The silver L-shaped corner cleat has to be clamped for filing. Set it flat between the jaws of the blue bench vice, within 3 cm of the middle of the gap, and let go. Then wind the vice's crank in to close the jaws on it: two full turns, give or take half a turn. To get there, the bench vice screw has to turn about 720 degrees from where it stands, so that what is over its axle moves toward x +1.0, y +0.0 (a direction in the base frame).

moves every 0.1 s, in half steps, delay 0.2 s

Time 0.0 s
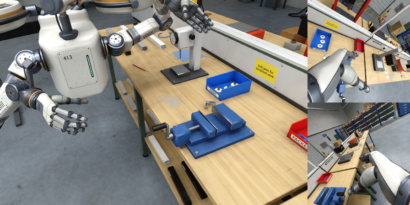C536 R439595378592535518523490403095t515488623i521606624m504606625r487607622l472604602e336623404 L534553447527535411418459459096t515512623i521394624m504394625r487393622l472396602e504573527

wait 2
Li501500500r500511501l500502501
Li502500500m501500500r500542494l502524507
Li502500500m502500500r502563467l506554496
Lr503551448l507561468
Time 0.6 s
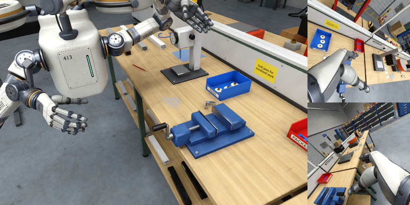C536 R439595378592535519523490403095t515488623i521606624m504606625r487607622l472604602e336623404 L534553447527535411418459459096t515512623i521394624m504394625r487396622l472396603e504573527

Lr502523457l505538455
Ll501511465
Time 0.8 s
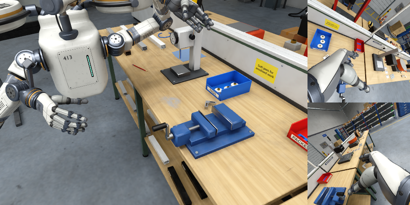C536 R440595378592535519523490403095t515488623i521606624m504606625r487607622l472604602e336623404 L534553447527535411418459459096t515512623i522395624m505394625r487423620l473411608e504573527

Ll500500486
Lt500499500i501501500m500501500r500499495l500499494
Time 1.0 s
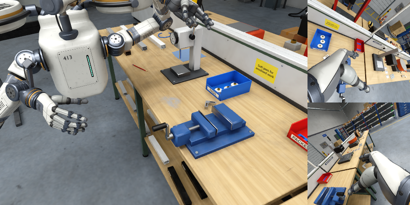C536 R439595378592535519523490403095t515488623i521606624m504606625r487607622l472604602e336623404 L534553447527535411418459459096t515512623i523394624m506394625r490460575l479462577e504573527

L503510505505502497500t500488501i500515501m500512500
L507526512512506495500i500515501
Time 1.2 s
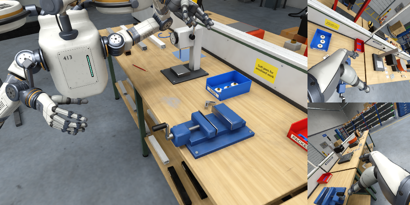C536 R439595378592535519523490403095t515488623i521606624m504606625r487607622l472604602e336623404 L534553447527535411418459459096t515512623i523394624m506394625r490460570l478462563e504573527

L511542520520510489500t500486501i500513500m500512500
L515556527527512487500t500488500i500511500m500512500e474520542
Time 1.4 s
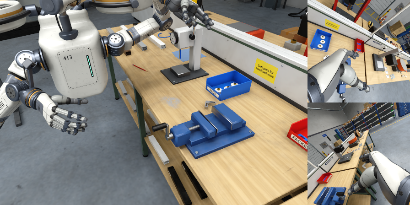C536 R439595378592535519523490403095t515488623i521606624m504606625r487607622l472604602e336623404 L534554447527537411418460459096t515509624i524399625m506397625r490460567l478461561e505574527

L515566532531514487500t500487500i500512500m500512500e468524549
L515570532532514485500t500488500i500511500m500512500e465522546
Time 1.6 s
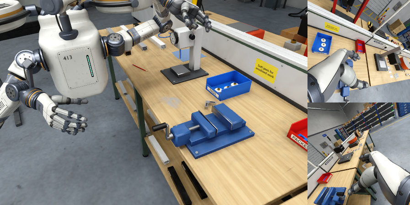C536 R440595378592535519524490403095t515488623i521606624m504606625r487607622l472604602e336623404 L535558449525542413415466459077t515500624i523410625m506406625r490459566l478461560e504577530

L515570532532514485500t500495500i500505500m500506500e464520541
L516570530532514485500t500497500i500503500m500505500e463516539
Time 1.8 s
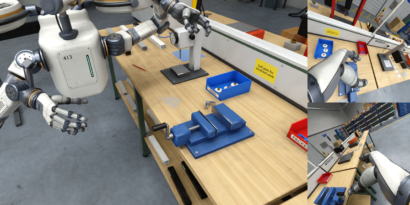C536 R439595378592535519524490403095t515488623i521606624m504606625r487607622l472604602e336623404 L537566453523550417412475460061t515492624i523417625m506414625r490459566l478461560e500579535

L515568527532514485500t500497500m500504500e462508536
L514570529534514485500t500501500m500501500e463506532
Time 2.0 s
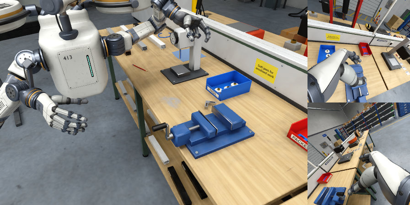C536 R439595378592535519524490403095t515488623i521606624m504606625r487607622l472604602e336623404 L538574456522559422408486463050t515486624i523423625m506420625r490459566l478461560e496582540

L515570527532514485500t500491499i500505499m500505499r500500499l501500498
L515572527532516485500t500499500i500501500m500501500l501500499
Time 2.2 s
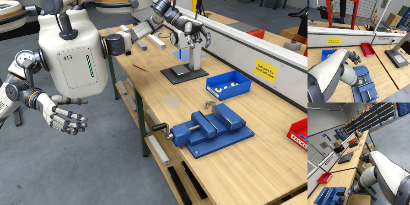C536 R439595378592535519524490403095t515488623i521606624m504606625r487607622l472604602e336623404 L540581460522566428406495467047t515485624i523423625m506422625r490459566l478461560e492583544

L515570527532514485500t500490499i500504500m500505499r500500498l500500499
L513570525532514485500t500502500i500497500m501499500r500500501l500500501
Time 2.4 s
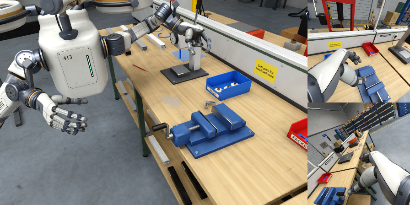C536 R439595378592535519524490403095t515488623i521606624m504606625r487607622l472604602e336623404 L542589463522573436404504472045t515484624i523425625m506423625r490460566l478461560e487583547

L513572525532514485500i500498500r500500501
L513572525532514485500
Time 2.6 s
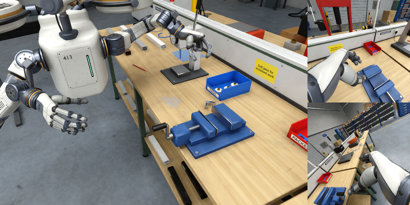C536 R439595378592535519524490403095t515488623i521606624m504606625r487607622l472604602e336623404 L543597466523579444403513478040t515480624i523426625m506425625r490460565l479461559e484583549

L514572523532514485500
L514572523532514485500
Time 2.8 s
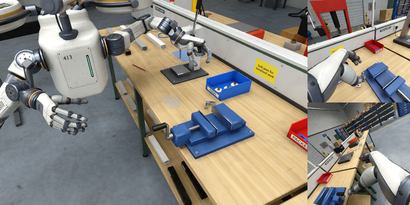C536 R439595378592535519523490403095t515488623i521606624m504606625r487607622l472604602e336623404 L545605469525584452403520486041t515480624i523425625m507425625r490460566l479461560e481582551

L514574523532514485500
L514576523532514485500e505508497
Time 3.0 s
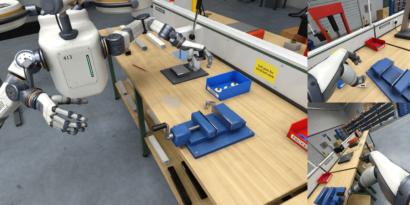C536 R439595378592535519523490403095t515488623i521606624m504606625r487607622l472604602e336623404 L546613472527588461404527494043t515482624i523424625m507424625r490460566l479461560e480582551

L514580523530514484500e507516498
L515586526530514484500e509518497
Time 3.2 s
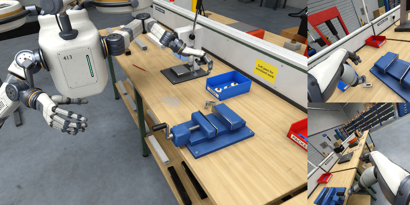C536 R439595378592535519523490403095t515488623i521606624m504606625r487607622l472604602e336623404 L548622475530591471406533503043t515482624i523424625m507424625r490460566l479461560e479581551

L514580521527514487500e515518492
L512562516522510490500
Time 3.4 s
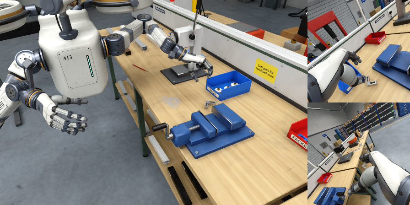C536 R439595378592535519523490403095t515488623i521606624m504606625r487607622l472604602e336623404 L550630478534592480408537512043t515482624i523424625m507424625r490460566l479461560e480583551

L507544512515506492500
L504530507510504495500
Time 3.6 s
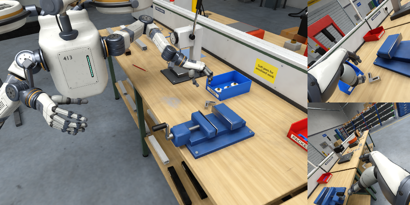C536 R439595378592535519523490403095t515488623i521606624m504606625r487607622l472604602e336623404 L551640480538592488411540521043t515482624i523424625m507424625r490460566l479461560e482585550

L503516505
L501506502
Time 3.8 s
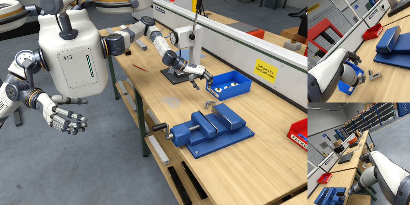C536 R440595378592535519523490403095t515488623i521606624m504606625r487607622l472604602e336623404 L552645482541591492412541526043t515482624i523424625m507424625r490460566l479461560e483586550

L499500502500500500500
L500500500
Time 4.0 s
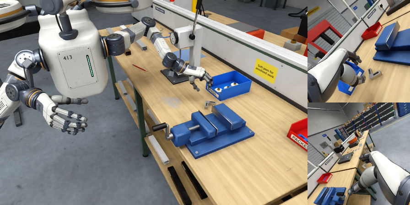C536 R440595378592535519523490403095t515488623i521606624m504606625r487607622l472604602e336623404 L553647483541591494413541527043t515482624i523424625m507424625r490460566l479461560e483587549

Lt500499500i500501500m500501500
L506506495503500505500t500497500
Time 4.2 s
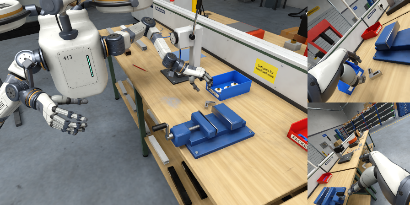C536 R439595378592535519523490403095t515488623i521606624m504606625r487607622l472604602e336623404 L553647483541591494413541527043t515482624i523424625m507424625r490460566l479461560e483587550

L512516489507500511500t501487498i500506499m499505499r500500498l500500498
L518528483510498516500t500495500i500502500m500502500r500500499l500500499
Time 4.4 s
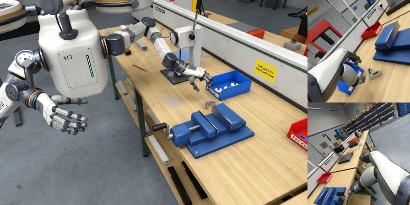C536 R439595378592535519523490403095t515488623i521606624m504606625r487607622l472604602e336623404 L553647483541591494413541528042t515482624i523425625m507425625r490460566l479461560e483587549

L524538478512498521500t501487498i500507499m500507499r500500498l500500498
L524546476514498523500t500499500i500501500m500501500r500500501l501500501
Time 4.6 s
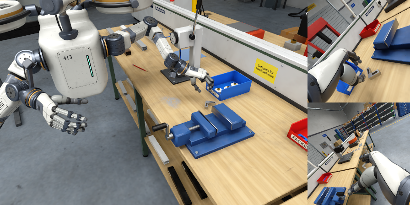C536 R439595378592535518523490403095t515488623i521606624m504606625r487607622l472604602e336623404 L554649481537593497411536529033t516475623i523428625m506427624r490460565l478461559e486586548

L521554479512498521500t499505501i500499501m500499501
L513554485509500513500i500497501
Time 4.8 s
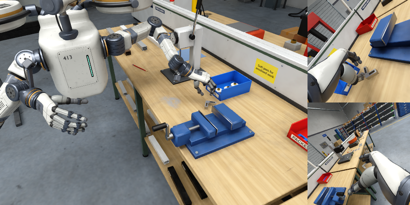C536 R439595378592535518523490403095t515488623i521606624m504606625r487607622l472604602e336623404 L557654479528596502408527529026t516471623i523430625m507430624r490460565l478461558e492585543

L506544494505500506500m500499501
L502530501
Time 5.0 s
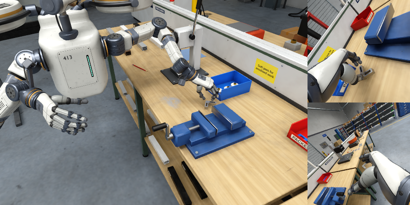C536 R440595378592535518523490403095t515488623i521606624m504606625r487607622l472604602e336623404 L559660477521598506406519530031t515474624i523429625m506428625r490460566l479461559e498585538

L499524502
L498518499
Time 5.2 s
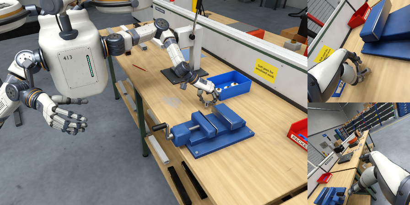C536 R440595378592535518523490403095t515488623i521606624m504606625r487607622l472604602e336623404 L559664476520598507406517530035t515477624i523428625m506428625r490460566l479461559e501586534

L500512500
L500506500
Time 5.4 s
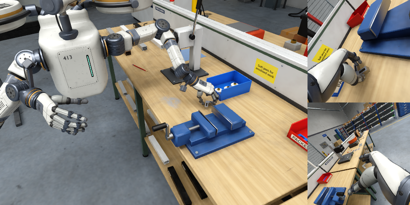C536 R439595378592535518523490403095t515488623i521606624m504606625r487607622l472604602e336623404 L559667477520598507406517530035t515478624i523428625m506428625r490460566l479461559e502586533

hold
hold
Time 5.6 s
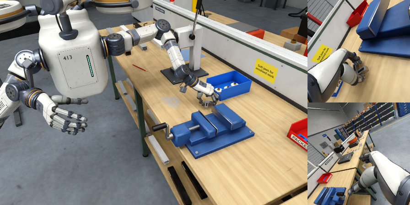C536 R440595378592535519523490403095t515488623i521606624m504606625r487607622l472604602e336623404 L559668477520598507406517530035t515478624i523428625m506428625r490460566l479461559e502587533

L500500500t500498500i500501500m500502500
L500502500t500495500i500505500m500505500
L500504500t500495500m500505500
L501506498t500495500i500505500m500505500
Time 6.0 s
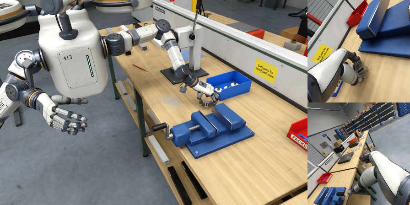C536 R439595378592535519523490403095t515488623i521606624m504606625r487607622l472604602e336623404 L559668477520598507406517530033t515477624i523428625m506429625r490460566l479461559e502587532

Lt500496500i500505500m500506500
L500504500t500496500i500505500m500506500
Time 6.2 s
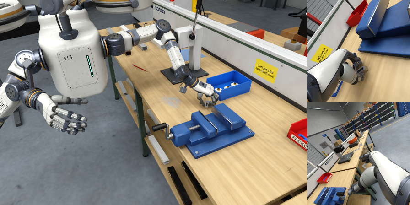C536 R439595378592535519523490403095t515488623i521606624m504606625r487607622l472604602e336623404 L559669477520598507406517530026t515473624i523432625m506433626r490460566l479461559e503587532

Lt500496500i500505500m500506500
Lt500496500i500506500m500506500
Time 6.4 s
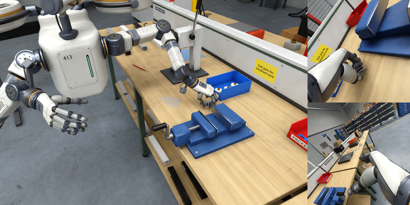C536 R439595378592535519523490403095t515488623i521606624m504606625r487607622l472604602e336623404 L559669476520598507406517530020t515471624i524435626m506436626r490460566l479461559e503587532

L502504501t500496500i500506500m500506500
Lt501501500i500504500m500501499
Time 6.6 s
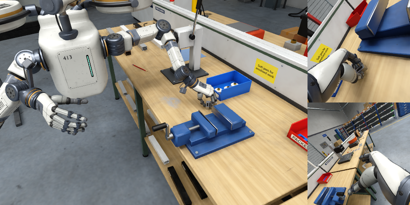C536 R439595378592535519523490403095t515488623i521606624m504606625r487607622l472604602e336623404 L559669476520598507406517530015t514469624i524438626m506440626r490460566l479461559e503587532

Lt502489497i499504498m500505497r500500499l500500499
Lt503478492i498509496m499510495r500500497l500500497
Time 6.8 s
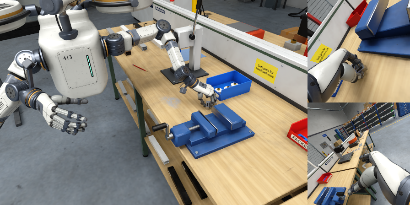C536 R439595378592535519523490403095t515488623i521606624m504606625r487607622l472604602e336623404 L559669476520598507406517530013t514469625i524441626m507442626r490460566l479461559e503587532

L499502502t504470488i498512494m499513493
L500490500t504472489r500500497l501500497
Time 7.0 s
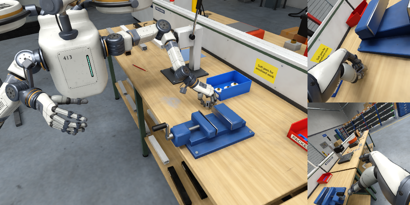C536 R439595378592535519523490403095t515488623i521606624m504606625r487607622l472604602e336623404 L559669476520598507406517530012t514469624i524441626m507442625r490460565l479461559e503587532

L500470500i498513495m499514493r500500497l501499498
L498438493497506495500l501499498
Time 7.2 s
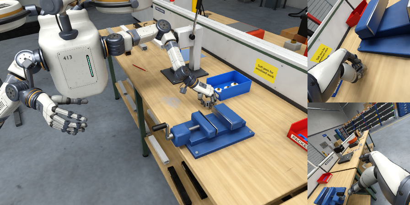C536 R439595378592535519523490403095t515488623i521606624m504606625r487607622l472604602e336623404 L559669476520598507406517530011t515467624i524441625m507442625r490460563l479461557e503587532

L496410484495510490500r500500497l500500498e467490540
L493408475493516483500
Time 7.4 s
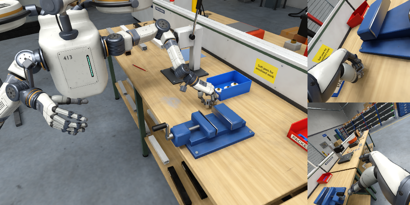C536 R440595378592535519523490403095t515488623i521606624m504606625r487607622l472604602e336623404 L559665476520598507406518530011t515467624i524442625m507442625r490460561l479460555e502586533

L492418464490524478500r500499497l500500498
L491434455492530479500
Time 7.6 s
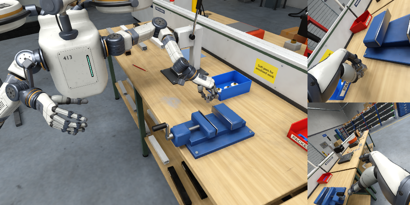C536 R439595378592535519524490403095t515488623i521606624m504606625r487607622l472604602e336623404 L558654474526597504409523534011t515467624i524442625m507442625r490460560l479460554e499585537

L491444449495532482500
L490456443498534487500r500499498l500499499
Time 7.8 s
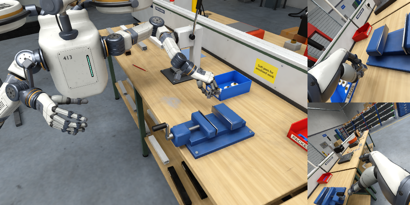C536 R439595378592535519524490403095t515488623i521606624m504606625r487607622l472604602e336623404 L558646470534594497415532542011t515467624i524442625m507442625r490459558l479460553e495585540

L490466438500536492500
L490476436506536495500
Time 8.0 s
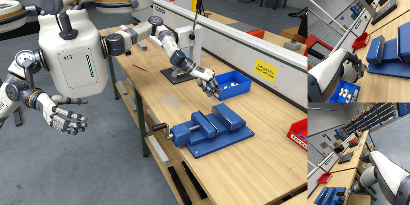C536 R439595378592535519523490403095t515488623i521606624m504606625r487607622l472604602e336623404 L557640464539592492423537552011t515467624i524442625m507442625r490459558l479460553e495584541

L491484434509536499500t503472488r499499499l500499499
L492494437509534505500
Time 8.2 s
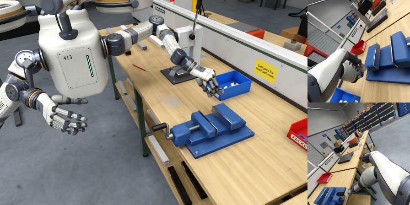C536 R439595378592535519523490403095t515488623i521606624m504606625r487607622l472604602e336623404 L556637457540591488432539562011t515467624i524442625m507442625r490458557l478459552e496583540

L494500438510534509500
L497508443513532512500
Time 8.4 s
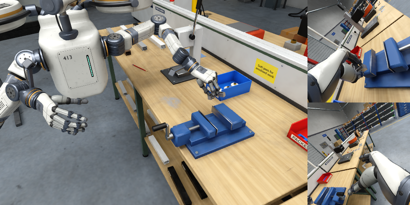C536 R439595378592535518523490403095t515488623i521606624m504606625r487607622l472604602e336623404 L555636449538591486441536572010t515467624i524442625m507442625r490458556l478459551e499582537

L496514446514530515500e531508455
L495516455510524516500
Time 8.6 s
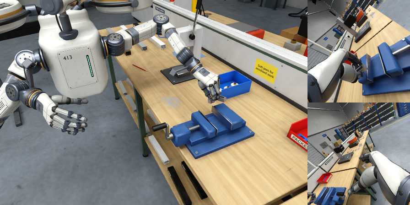C536 R440595378592535518523490403095t515488623i521606624m504606625r487607622l472604602e336623404 L554636443532594486449530580010t515467624i524442625m507442625r490458556l478458551e502580532

L498512466507518512500
L499508477506512508500
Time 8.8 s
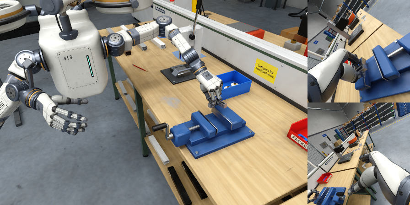C536 R440595378592535518523490403095t515488623i521606624m504606625r487607622l472604602e336623404 L554638437525596487456523587010t515467624i524442625m507442625r490458556l478458551e506581527

L498506487505508506500
L498502493
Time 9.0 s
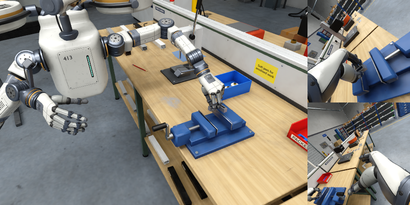C536 R440595378592535518523490403095t515488623i521606624m504606625r487607622l472604602e336623404 L553639434520597488460519590010t515467624i524442625m507442625r490458556l478458551e508583523

L499500498500502500500
hold
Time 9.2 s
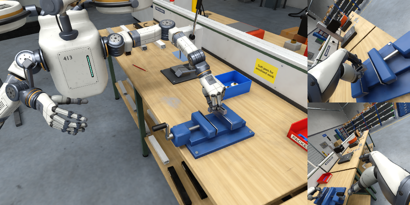C536 R440595378592535518523490403095t515488623i521606624m504606625r487607622l472604602e336623404 L553640433518598489462517591010t515467624i524442625m507442625r490458556l478458551e509584521

hold
L497512503502504501500
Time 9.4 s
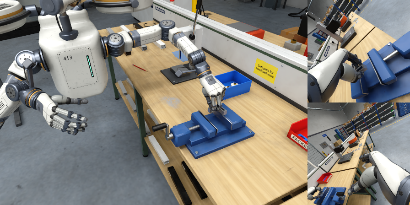C536 R440595378592535519523490403095t515488623i521606624m504606625r487607622l472604602e336623404 L553640433518598489463517591010t515467624i524442625m507442625r490458556l478458551e510584521

L494526506502508501500
L494546506502506501500
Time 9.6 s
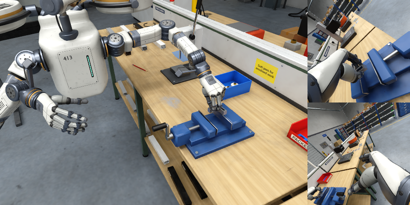C536 R440595378592535519523490403095t515488623i521606624m504606625r487607622l472604602e336623404 L553640433518598489463517591010t515467624i524442625m507442625r490458556l478458551e510584521

L499556504
L500552500
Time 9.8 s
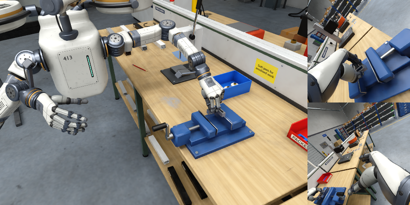C536 R439595378592535519523490403095t515488623i521606624m504606625r487607622l472604602e336623404 L552642433517598489465516592010t515467624i524442625m507442625r490458556l478458551e510584521

L500542500
L499530502
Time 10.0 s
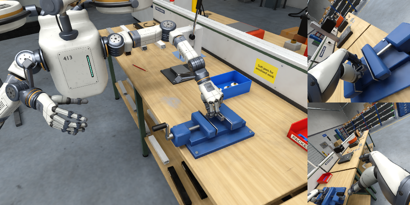C536 R440595378592535519523490403095t515488623i521606624m504606625r487607622l472604602e336623404 L552650434517598490466516593010t515467624i524442625m507442625r490458556l478458551e510585520

L500520500
L498514499
